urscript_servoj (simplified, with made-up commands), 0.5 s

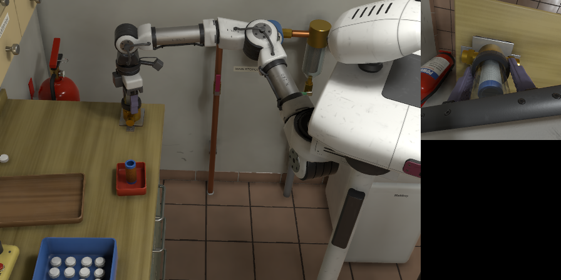R joints 49 113 -97 82 -66 87 164, 811 -68 60, 0 0 -100, -73 68 0, 58. Torso joints 529. Base. Camera 95 1059 1142, 28 -68 -68, -91 -41 4
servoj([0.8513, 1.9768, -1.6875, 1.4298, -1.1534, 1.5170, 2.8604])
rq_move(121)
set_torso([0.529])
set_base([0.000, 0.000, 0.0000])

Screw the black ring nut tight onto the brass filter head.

servoj([0.8590, 1.9765, -1.6874, 1.4428, -1.1627, 1.5109, 2.8463])
rq_move(93)
set_base([0.000, 0.000, -0.0001])
